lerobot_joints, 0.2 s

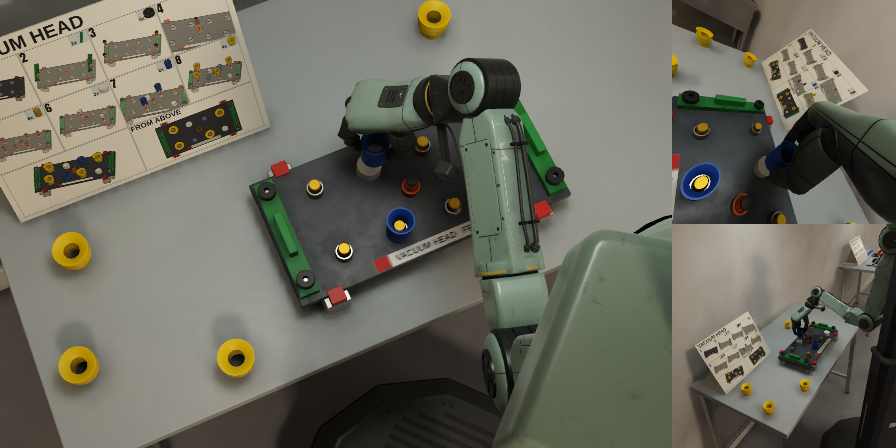R joints -32 3 103 33 -88 -59, 387 336 979, 0 1 -100, -10 100 1, 18, tips 19 29 148, 21 79 150, 8 54 76, -13 51 68. Torso joints 837. Base. Camera -149 164 2245, 30 13 -94, 41 -91 1
{"j1.pos": -32.2, "j2.pos": 3.5, "j3.pos": 102.9, "j4.pos": 33.1, "j5.pos": -88.0, "j6.pos": -59.2, "grip.pos": 16, "thumb_x.pos": 19.4, "thumb_y.pos": 28.6, "thumb_z.pos": 148.5, "index_x.pos": 20.8, "index_y.pos": 78.7, "index_z.pos": 149.9, "middle_x.pos": 8.4, "middle_y.pos": 53.6, "middle_z.pos": 75.7, "ring_x.pos": -13.4, "ring_y.pos": 51.0, "ring_z.pos": 67.6, "t1.pos": 837.1, "forward.pos": 0.0, "left.pos": 0.0, "turn_left.pos": 0.0}

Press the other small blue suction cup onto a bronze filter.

{"j1.pos": -25.8, "j2.pos": 6.4, "j3.pos": 98.9, "j4.pos": 34.3, "j5.pos": -90.6, "j6.pos": -64.9, "grip.pos": 3, "thumb_x.pos": 24.1, "thumb_y.pos": 54.7, "thumb_z.pos": 141.4, "index_x.pos": 24.5, "index_y.pos": 54.7, "index_z.pos": 142.1, "middle_x.pos": 8.4, "middle_y.pos": 54.4, "middle_z.pos": 75.8, "ring_x.pos": -13.4, "ring_y.pos": 51.7, "ring_z.pos": 67.7, "t1.pos": 837.1, "forward.pos": 0.0, "left.pos": 0.0, "turn_left.pos": 0.0}
